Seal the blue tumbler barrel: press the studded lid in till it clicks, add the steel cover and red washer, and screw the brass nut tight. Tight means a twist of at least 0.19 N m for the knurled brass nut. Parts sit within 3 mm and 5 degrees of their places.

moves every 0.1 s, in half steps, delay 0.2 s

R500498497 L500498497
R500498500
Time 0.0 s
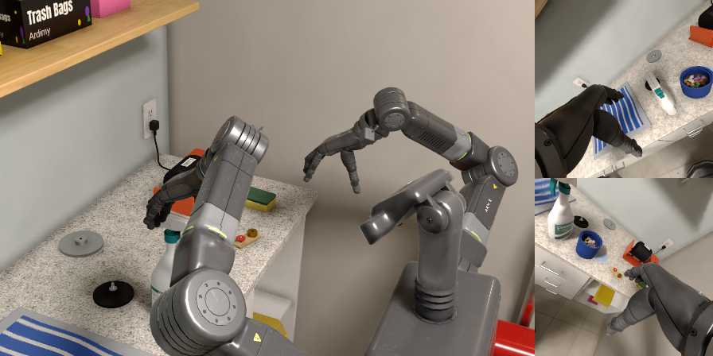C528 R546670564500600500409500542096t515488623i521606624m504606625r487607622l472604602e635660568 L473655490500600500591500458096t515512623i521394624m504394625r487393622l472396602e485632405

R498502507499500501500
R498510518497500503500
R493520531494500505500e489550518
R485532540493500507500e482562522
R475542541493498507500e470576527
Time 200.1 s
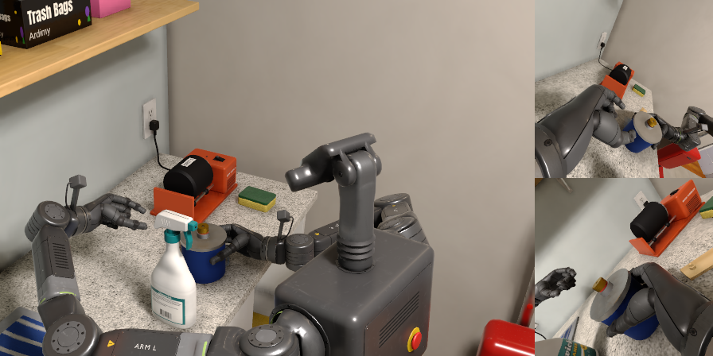C528 R476716564407514465465500594096t513486622i520604625m503601626r488600623l472594607e594709598 L440692553589541519520500402030t515483624i515422625m507456574r490460566l479461560e431694451

R504496483e498520492 L569518515499504502500t500503501i500498501m500500501r500500501l500500501
R503496488t506533506e499514494 L574516515501506503500i500499501
R501496491e501512496 L569516515501506503500
R501498496e502510497 L562514512501504503500
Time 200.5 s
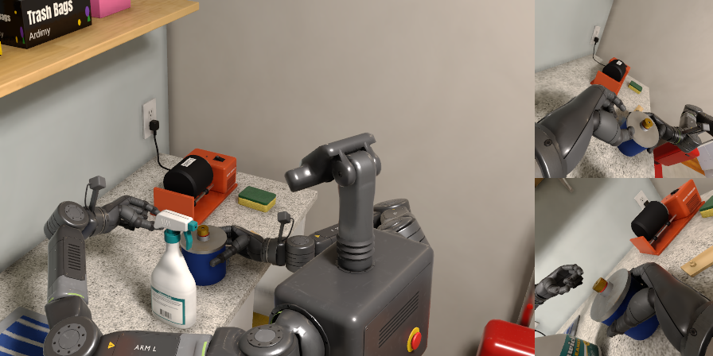C528 R476716562407514465465500594096t512486622i520604625m503601626r487600623l472597606e593713597 L450695555589542516518500402021t515478624i515428625m507456573r490460565l478461559e432696451

Rt507533506l500499500 L551512510499504502500
L543512507
L536510504
Ri500487503r500497500l500502500 L532510502
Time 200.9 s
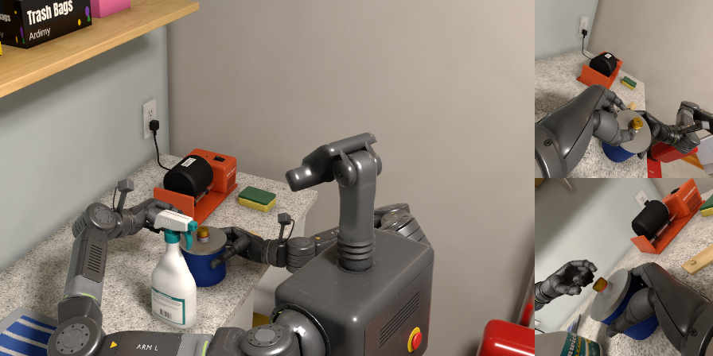C528 R476716561407513465465500594096t513486622i520604625m503601626r487600623l472596606e594715596 L463698558589544512514500401026t515481625i515425626m507456574r490460566l478461560e432697453

L529510500
L526508501
L519506501
Rr500496501l500502499 L513504499
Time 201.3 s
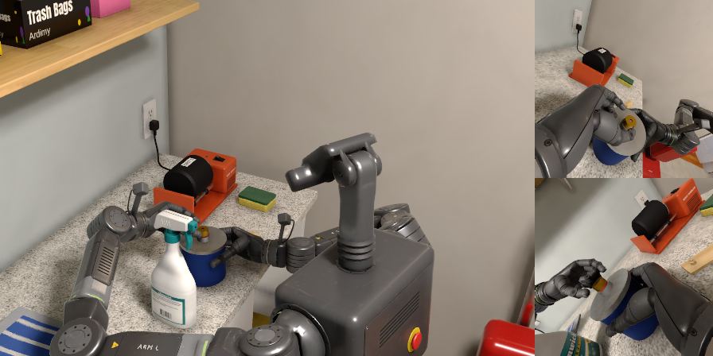C528 R476716561407513465465500594096t514486622i520604625m502601626r487600623l472597606e594715596 L470701560589544512513499401026t515481625i515425626m507456574r490460566l478461560e433699454

hold
Rt504533506i501487503l500506497
hold
hold
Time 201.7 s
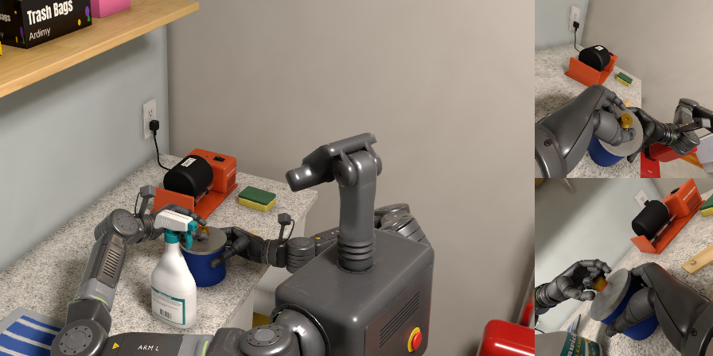C528 R476716561407513465465500594096t514486622i520604625m502601626r487600623l472599605e594715596 L473702560589544512514499401026t515481625i515425626m507456574r490460566l478461560e433700454

Rl500499500
hold
Rl500501499
Rm501492501l500504498
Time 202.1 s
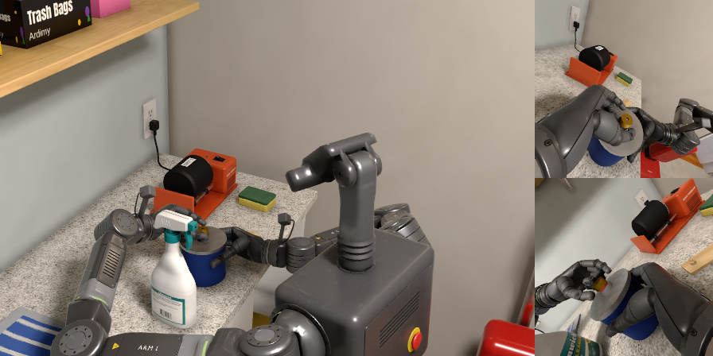C528 R476716561407513465465500594096t514486622i520604625m503601626r487600623l472602603e594715596 L473702560589544512514499401026t515481625i515425626m507456574r490460566l478461560e433700454

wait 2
Rl500499501
hold
L499496497
Rl500498501
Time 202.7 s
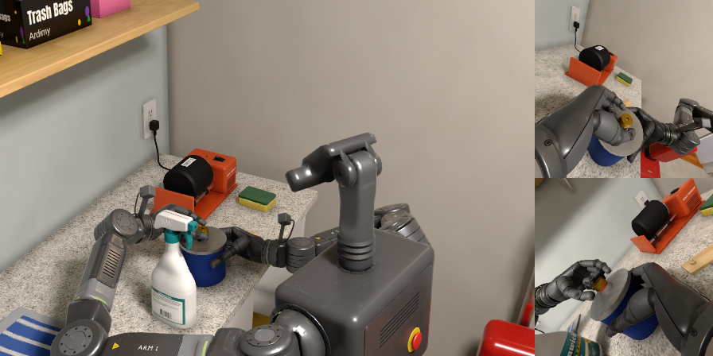C528 R476716561407513465465500594096t514486622i520604625m503601627r487600623l472606601e594715596 L473702560589544512514499401026t515481625i515425626m507456574r490460566l478461560e433700454

hold
Ri500488503l500498501 L501498496
Rl500497501
L501500496
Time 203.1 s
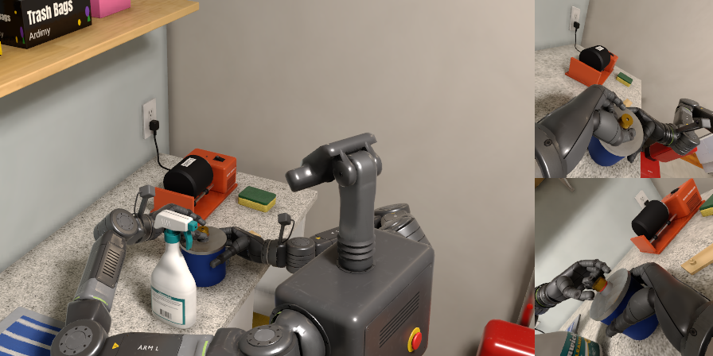C528 R476716561407513465465500594096t514486622i520604625m503601627r487600623l472601604e594715596 L472702560589544512514499401026t515481625i515425626m507456574r490460566l478461560e433700454

Rl500498501 L498500492e497496493
L498502489t500493500i500506500
hold
L502498497i500506500
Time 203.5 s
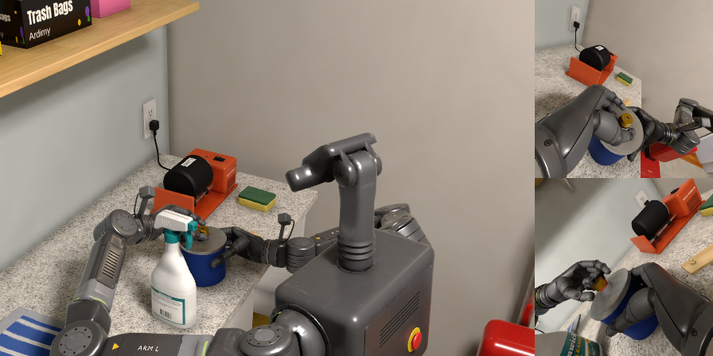C528 R476716561407513465465500594096t514486622i520604625m503601627r487600623l473595607e594715596 L472702560589544512514499401026t515481625i515425626m507456574r490460566l478461560e433700453

Lt500494500i500506500
Lt500495500i500506500
Lt500494500i500506500
Lt500499499i500503499
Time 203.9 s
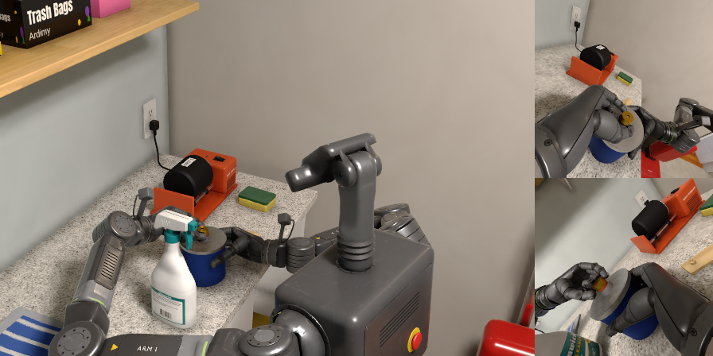C528 R476716561407513465465500594096t514486622i520604625m503601627r487600623l473596607e594715596 L472703559589544512514499401015t515474625i515432626m507456574r490460566l478461560e433699452

Lt501488496i502514496m500500499r500500499l501500499
Lt502476492i504524491m500500497r500500497l501500497
Lt503469487i505532486
Li505531486m500500497r500500497l501500497
Lm500500497r500500497l501500498
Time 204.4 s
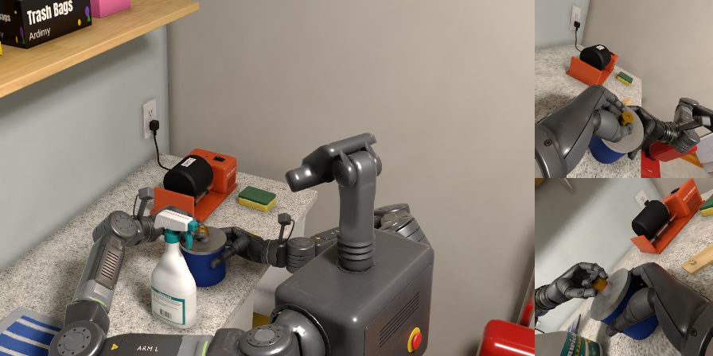C528 R476716561407513465465500594096t514486622i520604625m503601627r487600623l473596607e594715596 L472703559589544512514499401010t515470624i516435626m507456572r490460564l479461558e433699452

Li504532486m500500497r500500497l500500498
Lt503471488m500500497r500500497l500500498
hold
Li505531486m500500497r500499497l500499498
hold
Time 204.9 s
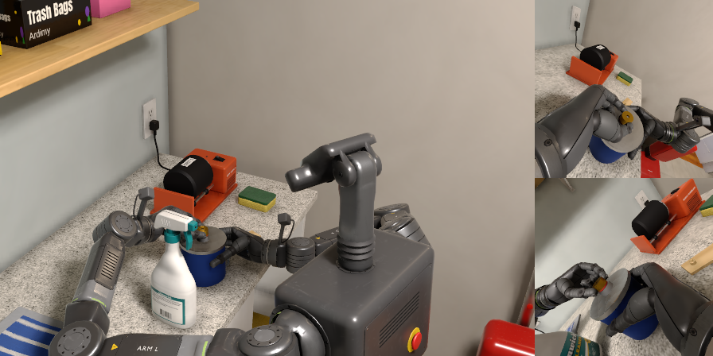C528 R476716561407513465465500594096t514486622i520604625m503601627r487600623l473596607e594715596 L472703559589544512514499401009t515469624i516435626m507456569r490460561l479461555e433699452

Lm500500497l500499498
hold
Lm500499498r500499499l500499498
hold
hold
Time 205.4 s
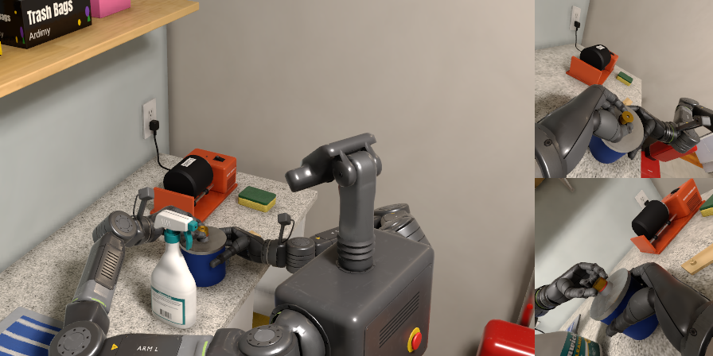C528 R476716561407513465465500594096t514486622i520604625m503601627r487600623l473596607e594715596 L472703559589544512514499401009t515469624i516435626m507456564r490459557l478459552e433699452

L501496498502504501500t504470488r499499499
L501496498502508501500
L501498498500510500500
L500498500500512500500
Rt503533505r501496501l500502499 L500496500500514500500
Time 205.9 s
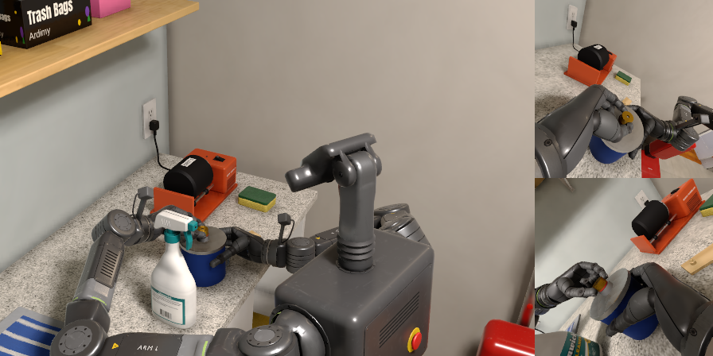C528 R476716561407513465465500594096t514486622i520604625m503601627r487600623l473596607e594715596 L472703559589544510511500401010t516469624i516435626m507455563r490458556l478458551e433700454

L500496500500516500500
L501496498500516500500
L501496498501514498500
L501496498501514498500
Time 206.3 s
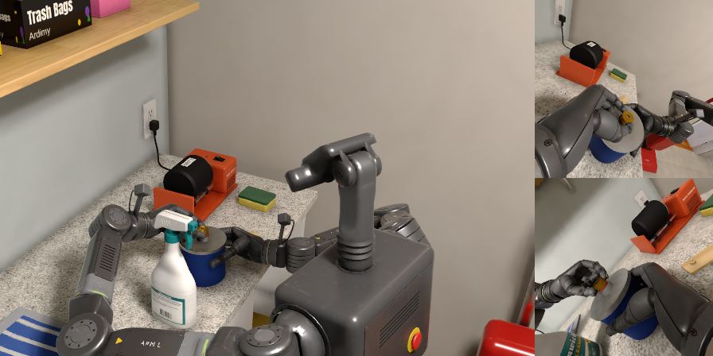C528 R476716561407514465465500594096t514487623i520604625m503601627r487600623l473596607e593715596 L472703559590544500501499400010t516470624i516436625m507455563r490458556l478458551e434700458

L501496498502514501500
L501496498502514501500
L501496498500512500500
L501496498500508500500
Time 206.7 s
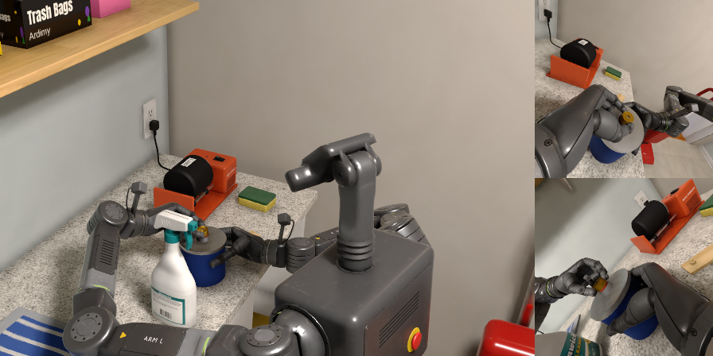C528 R476716561407514465465500594096t514487623i520604625m503601627r487600623l473596607e593715596 L472703559590544492491500400010t517471624i516436625m507455563r490458556l478458551e436700463

hold
hold
L501496496500502500500
Rt504533505i500489503m501491500
L501496496
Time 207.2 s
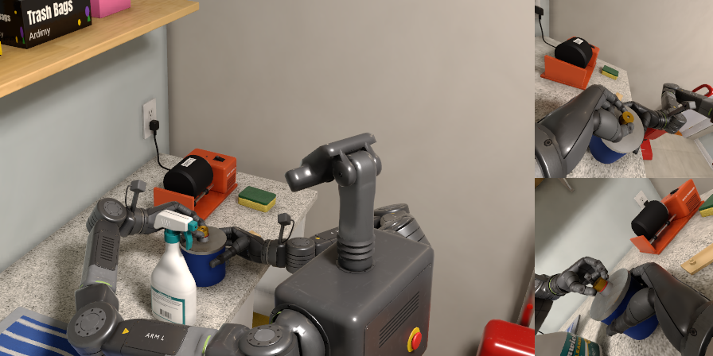C528 R476716561407514465465500594096t514487623i520604625m503601627r487600623l473596606e593715596 L472703560589544489487500401010t517471624i516436625m507455563r490458556l478458551e437700466

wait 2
L501496496500506500500
L502496497500510500500
L501496498500514500500
L501496498500516500500
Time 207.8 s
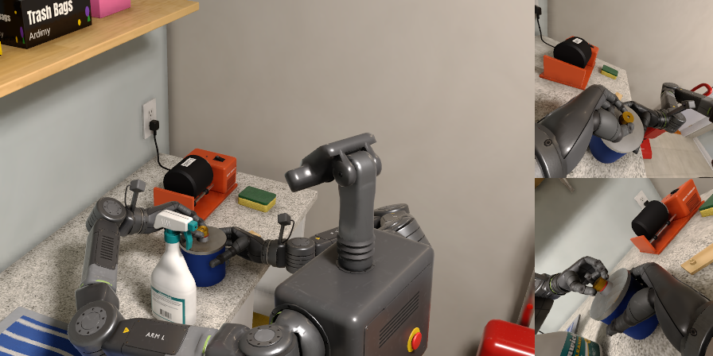C528 R476716561407514465465500594096t514487623i520604625m503601626r487600623l473596606e593715596 L472703560589544487485500401010t517471624i516436625m507455563r490458556l478458551e437700466

L501496498500516500500
L504496498500516500500
L502496497500514500500
L502496497500510500500
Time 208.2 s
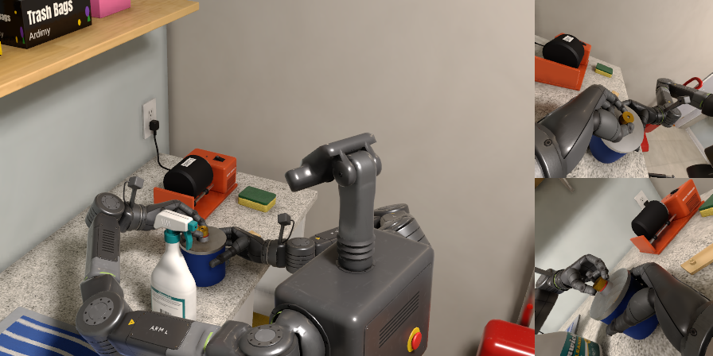C528 R476716561407514465465500594096t514488623i520604625m503601626r487600623l473596606e593715596 L472703560587544478476500403010t517471624i516436625m507455563r490458556l478458551e439698472

L502496497500506500500
hold
hold
hold
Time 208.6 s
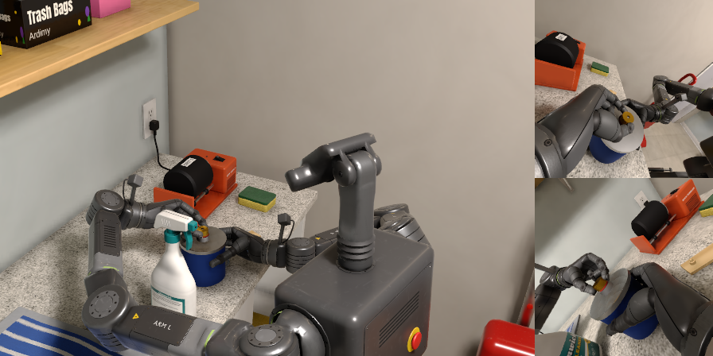C528 R476716561407514465465500594096t514488623i520604625m503601626r487600623l473596606e593715596 L472703560586544474471500404011t517471625i516436625m507455563r490458556l478458551e441697475

hold
hold
Lt501468487i504529488r500499500
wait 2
Lt500483495i501516495
Lt500501500i499500500r500501500
hold
Rt505532505m500490501r500496501 Lt501501500i501499500
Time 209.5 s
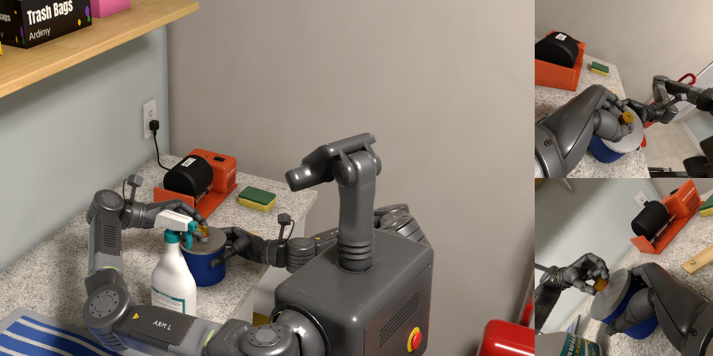C528 R476716561407514466465500594096t514488623i520604625m503602626r487601623l473596606e593715596 L472703560586544474471500404011t516471625i517436625m507455563r490457556l478458551e441697476

L501498496t501502500i501499500
Lt501503500i501498500
Lt499509500i500492500m500501504r500500503l500501503
Lt498511499i499487499m500502507r500501504
